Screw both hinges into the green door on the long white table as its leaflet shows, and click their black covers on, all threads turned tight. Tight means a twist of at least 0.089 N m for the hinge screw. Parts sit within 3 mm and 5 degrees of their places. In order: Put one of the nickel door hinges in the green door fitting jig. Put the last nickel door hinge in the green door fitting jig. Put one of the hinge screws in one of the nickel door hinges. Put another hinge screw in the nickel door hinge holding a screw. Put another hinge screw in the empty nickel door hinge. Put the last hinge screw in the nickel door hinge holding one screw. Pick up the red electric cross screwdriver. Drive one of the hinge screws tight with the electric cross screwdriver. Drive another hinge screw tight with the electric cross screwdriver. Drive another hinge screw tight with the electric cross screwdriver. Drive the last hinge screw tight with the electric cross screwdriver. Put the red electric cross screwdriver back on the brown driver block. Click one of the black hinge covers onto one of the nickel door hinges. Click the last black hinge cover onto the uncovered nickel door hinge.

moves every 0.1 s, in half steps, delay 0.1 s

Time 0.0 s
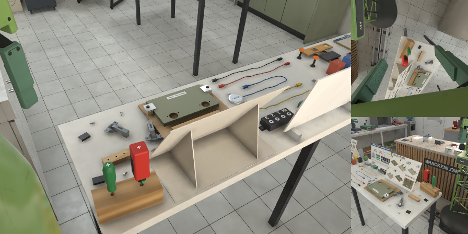C541 R439560336498600506410496544104e473410264

hold
B500502496
B500507487
B500513475
B500520463
B499527452
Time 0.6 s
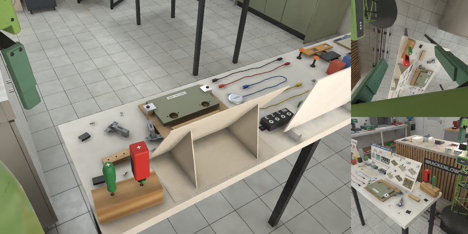C541 R441560336498600506413496549104e472410263

B498532442
B497536434
B494539429
B491540426
B489541425
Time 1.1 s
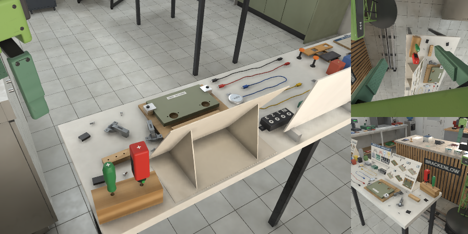C541 R447560334499600506425496566104e461410256

B487539426
B486536430
B486532436
B485528443
B486522452
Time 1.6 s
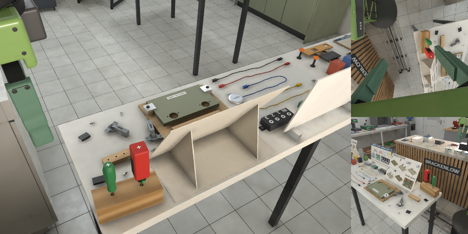C541 R456560323501600506448496585104e447410245

B489517462
B493511474
B496505487
hold
hold
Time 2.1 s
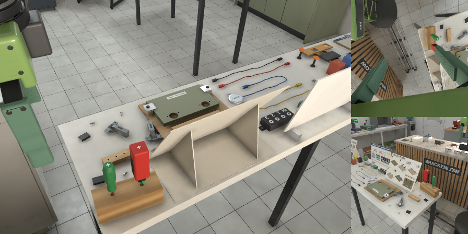C541 R460560317502600506457496590104e442410240

hold
hold
R501502502500500500460
R501508510500502500460
R505518524500506500460
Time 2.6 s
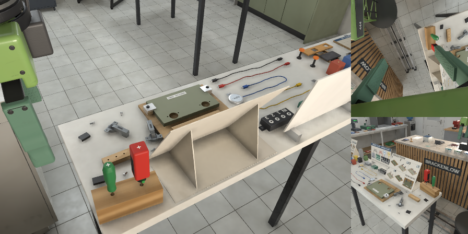C541 R459561318502600506457496590100e442410240

R509540545500514500460
R512560567501520502460
R515568577499524502460
R516570574501526502500
R514570575501528502500
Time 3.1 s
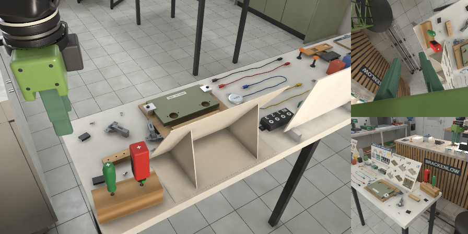C541 R462574333502600504473496596031e447413266

R513570578501530502500
R515570577500530500500
R516570574500530500500
R515570577501532502500
R515570577501534502500
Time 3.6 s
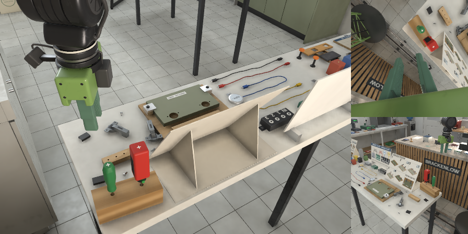C541 R466594354501600503501497600027e455424302

R515570577502534501500
R514570575502532501500
R516570574500534500500
R517570576500534500500
R515570577501534502500
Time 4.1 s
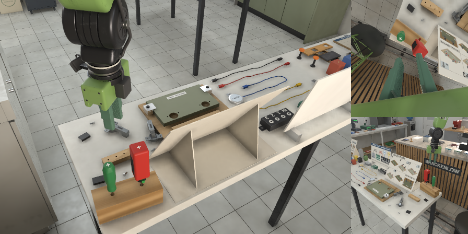C541 R470614376501600503533497594027e460441331

R517570576501534502500
R517570576500534500500
R515570577500534500500
R515570577500534500500
R517570576500534500500
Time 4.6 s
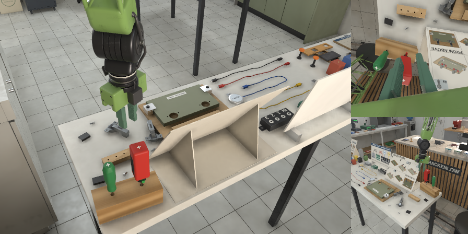C541 R474633397501600501562499578027e465460354

R517570576502532501500
R517568576502532501500
R516568574500530500500
R517570576500530500500
R517570576500528500500
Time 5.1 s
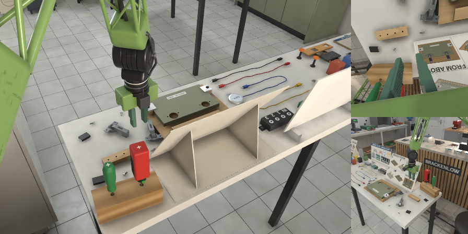C541 R478653418500600500583500556027e468481371

R517570576500528500500
R515570577502526499500
R514570575502524499500
R515568571500520500500
R514562567500514500500
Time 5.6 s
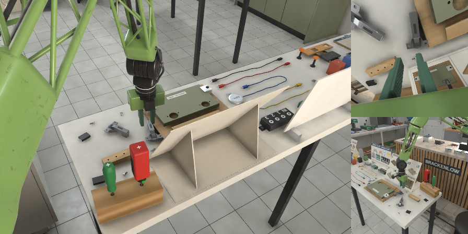C541 R482672439500600500594500533027e471504385

R511546549
R507528529
R504512513502500499500
hold
hold
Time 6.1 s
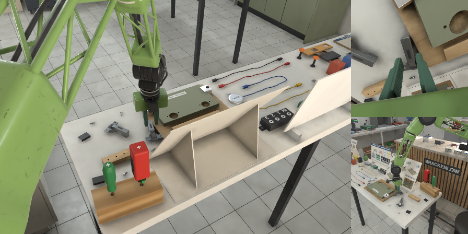C541 R484682449500600500596500529027e472518392

hold
hold
R500514500
R500526500
R501530502
R501526502
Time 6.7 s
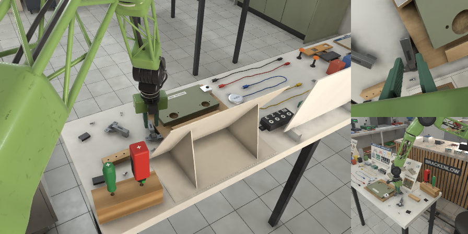C541 R484684449500600500596500529027e472521392

R500520500
R500514500
hold
hold
R500500500500498500481
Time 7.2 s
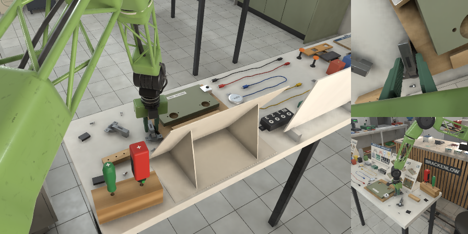C541 R484689449500600500596500529027e473525394

hold
hold
hold
hold
hold
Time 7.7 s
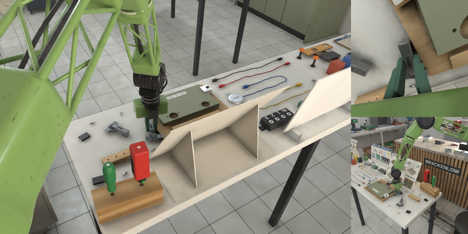C541 R484689449500600500595500530017e473525394

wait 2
R500494500
R500486500500504500500
R502468499500520500500
R507452502500536500500
R517444507500550500500
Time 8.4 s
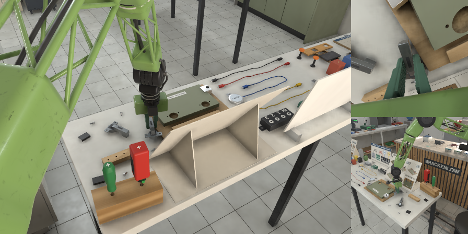C541 R484684449500600500598500520017e473522393

R526446511500560500500
R534456515500564500500
R541466517500564500500
R544474520500564500500
R546482522500564500500
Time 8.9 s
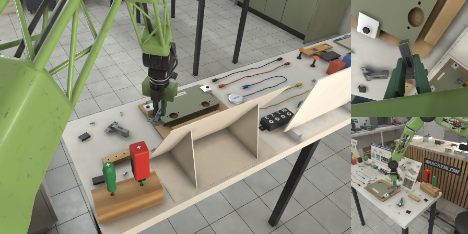C541 R492672452500600500595500468017e477514389

R546490522500564500500
R546494520500564500500
R546494520502564499500
R546496520502564499500
R546498520500564500500
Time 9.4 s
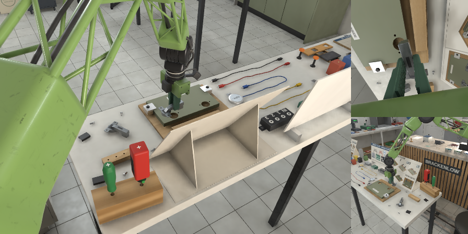C541 R505669459500600500554500416017e484516388

R546500520500564500500
R546500520500564500500
R546498522500564500500
R546500522499564498500
R546504522501564498500
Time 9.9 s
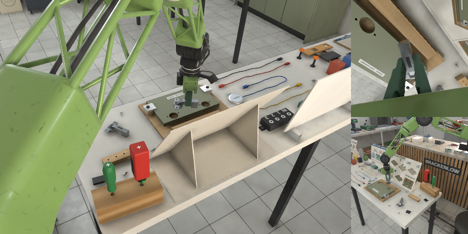C541 R518669465500600500495500400017e492522388

R548506521502564499500
R551504522500564500500
R551508524500564500500
R552510526502562499500
R553510524502558499500
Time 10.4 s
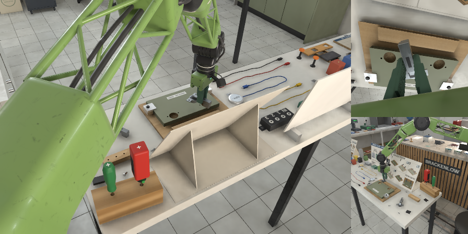C541 R530670470500600499443499418017e499532389

R550510520500552500500
R536508516500536500500
R522508510501522498500
R510502505501512498500
hold
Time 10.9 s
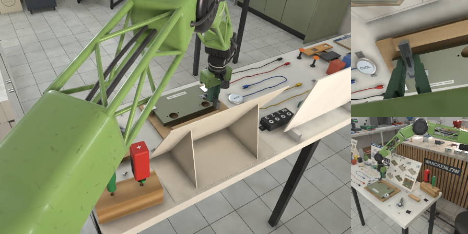C541 R541673476500600500414500449017e505542389

hold
hold
R499514504
R498530507498498501500
R498538507
R499532504
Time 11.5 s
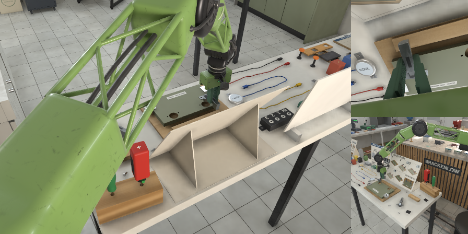C541 R541676477500600499414500449017e505546390

R501526502
R500524500
R500520500
R500514500
hold
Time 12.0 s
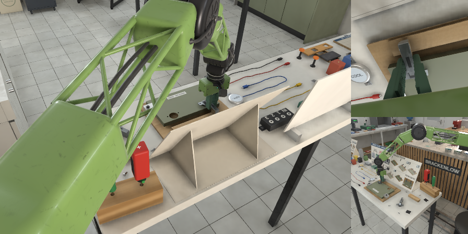C541 R541683477500600499414500449017e506552391

hold
hold
R500502500500500500517
hold
hold
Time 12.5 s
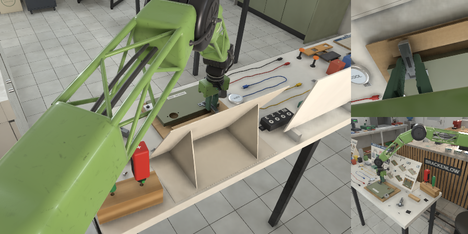C541 R541684477501600499414500449024e506553392

hold
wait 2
R499496498
R499488498
R498474499501498502500
R489462499500496506500
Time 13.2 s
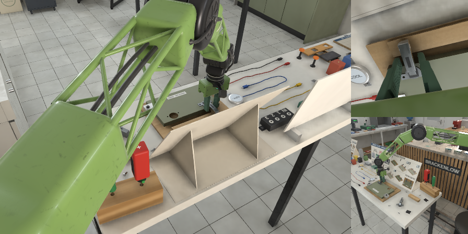C541 R541684477500600499414500449034e505552391

R465460490503490516500
R440470481505482524500
R428480476508478527500
R425488474508480527500
R425492474511480528500
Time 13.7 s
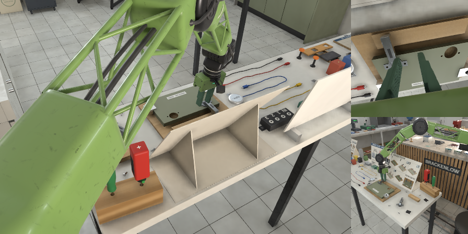C541 R532675474488599501420491440034e505540389

R424494475514480527500
R422496476516482526500
R419496474518482526500
R412498472522484523500
R405498470525486520500
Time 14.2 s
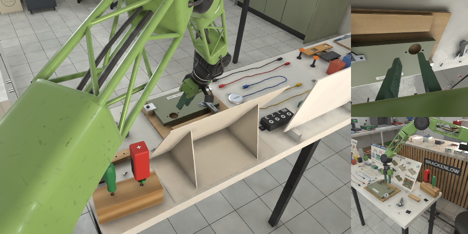C541 R509673466461592510438482424034e503531387

R403498469526488515500
R402500467524490510500
R403502469520492504500
R405504468516494499500
R405510468512496498500
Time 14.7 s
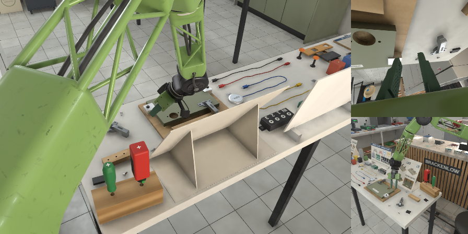C541 R483673457449583524448493415034e495521386

R407512470508498498500
R410514473
R418518479
R439518485500500500500
R464514490
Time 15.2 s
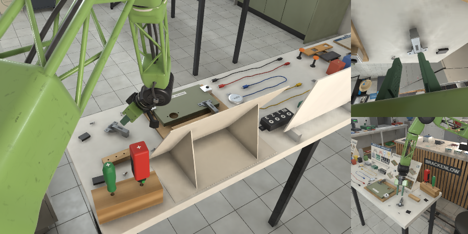C541 R458677449450582529450500414034e479517389

R484506496
R496502499
hold
hold
R495514504
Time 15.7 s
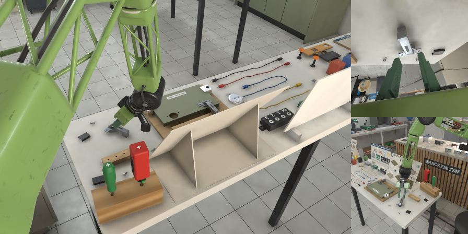C541 R453678447450582529450500414034e476518391

R490528507
R492536507
R496532501
R500522500
R501514502
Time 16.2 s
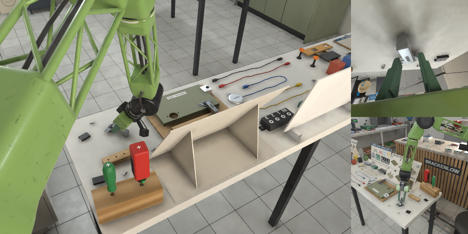C541 R452686448450582529450500414034e475524393

R500506500
hold
hold
R500500500500500500474
hold
hold
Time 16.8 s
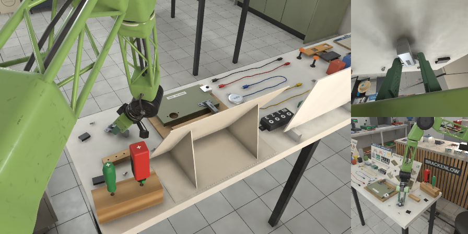C541 R452687448450582529450500414033e475526394

hold
hold
hold
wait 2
R500494500
R504488501
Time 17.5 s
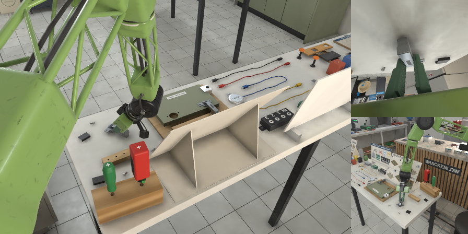C541 R451687449450582529450500414017e475526394

R520478504
R540470509500502500500
R564466512500508500500
R582468515500514500500
R593470518500520500500
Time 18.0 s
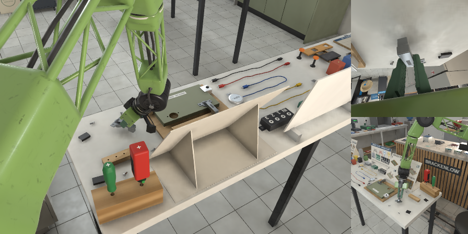C541 R458682450451582530449500414017e481521391

R595470517500526500500
R594472515500528500500
R595476511500530500500
R598482506500530500500
R597484502500528500500
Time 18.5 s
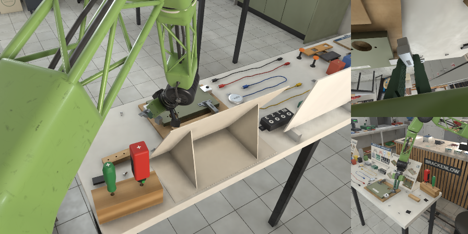C541 R486673455459582541429499430017e495516384

R594490499500526500500
R583496498502522499500
R558506497502516499500
R531512499500508500500
R511510501
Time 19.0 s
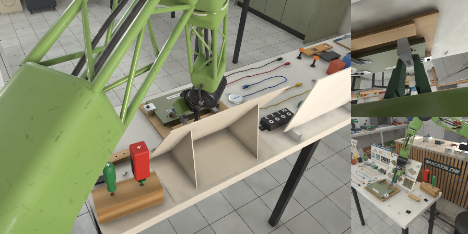C541 R508671455468582549416499446017e508516379

hold
R500500500500502500500
hold
hold
R491508513
